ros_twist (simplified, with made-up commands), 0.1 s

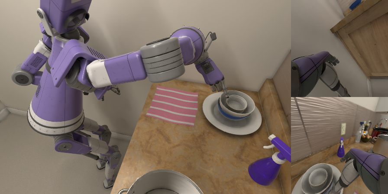R 534 -398 1114, 48 -15 -86, -31 -95 0, 66, tips 15 -9 124, 15 101 125, 6 43 74, -10 40 66. L 198 134 768, 22 -4 -98, -95 20 -22, 96, tips 15 12 123, 21 -106 124, 4 -106 125, -13 -107 122. Camera 26 -707 1591, 32 62 -72, 87 -49 -3

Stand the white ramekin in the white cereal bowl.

finished: true
